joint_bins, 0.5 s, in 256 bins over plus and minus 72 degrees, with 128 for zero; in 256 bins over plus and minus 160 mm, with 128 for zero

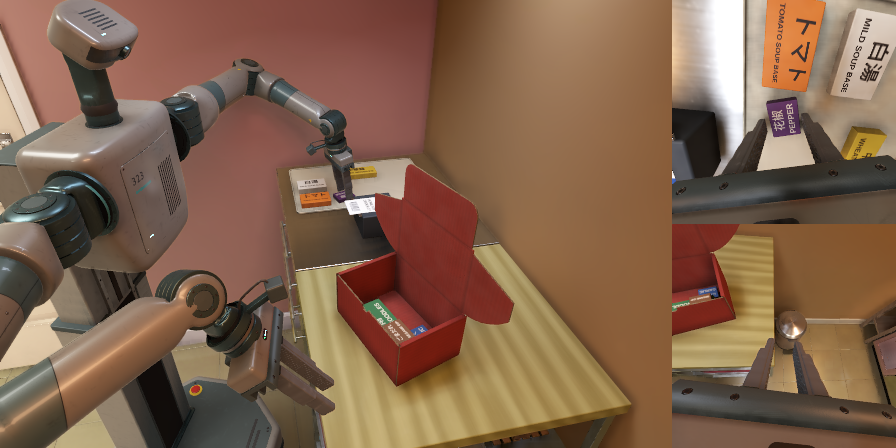R joints 90 78 -83 136 -114 69 -129, 551 -349 1152, 60 13 -79, 21 -98 0, 30. L joints 91 90 -109 115 -107 69 -115, 438 581 958, 13 10 -99, -59 81 0, 57. Torso joints 810. Base. Camera 651 -756 1745, -15 81 -56, 99 17 -2

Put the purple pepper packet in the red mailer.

128 128 128 128 128 128 128 61 128 128 128 128 128 128 128 98 128 128 128 128
